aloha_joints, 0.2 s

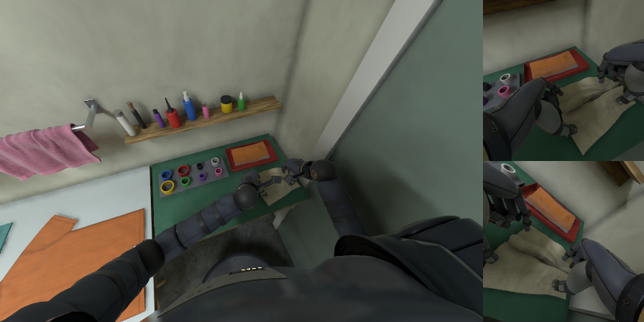R joints -11 21 6 121 23 -73 1, 429 -295 40, 0 1 -100, 100 9 0, 31, tips 15 15 125, 15 78 126, 6 44 74, -10 40 65, -22 39 59. L joints 26 2 -71 96 -6 -70 89, 418 -175 37, 1 -47 -88, -100 -4 1, 49, tips 15 -3 125, 15 -90 125, 6 -44 74, -10 -40 66, -21 -39 60. Torso joints 730. Base. Camera 122 -17 653, 58 -14 -81, -23 -97 0
[0.456, 0.038, -1.238, 1.679, -0.100, -1.225, 1.551, 0.51, 0.015, -0.003, 0.125, 0.015, -0.090, 0.125, 0.006, -0.044, 0.074, -0.010, -0.040, 0.066, -0.021, -0.039, 0.060, -0.197, 0.370, 0.110, 2.118, 0.410, -1.274, 0.024, 0.32, 0.015, 0.015, 0.125, 0.015, 0.078, 0.126, 0.006, 0.044, 0.074, -0.010, 0.040, 0.065, -0.022, 0.039, 0.059, 0.730, 0.000, 0.000, 0.000]

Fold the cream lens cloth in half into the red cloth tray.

[0.459, 0.037, -1.232, 1.703, -0.104, -1.248, 1.547, 0.52, 0.015, -0.002, 0.125, 0.015, -0.091, 0.125, 0.006, -0.044, 0.075, -0.010, -0.041, 0.066, -0.021, -0.039, 0.059, -0.189, 0.377, 0.113, 2.138, 0.418, -1.299, 0.031, 0.53, 0.015, 0.002, 0.125, 0.014, 0.091, 0.125, 0.006, 0.044, 0.074, -0.010, 0.040, 0.066, -0.021, 0.039, 0.060, 0.730, 0.000, 0.000, 0.000]
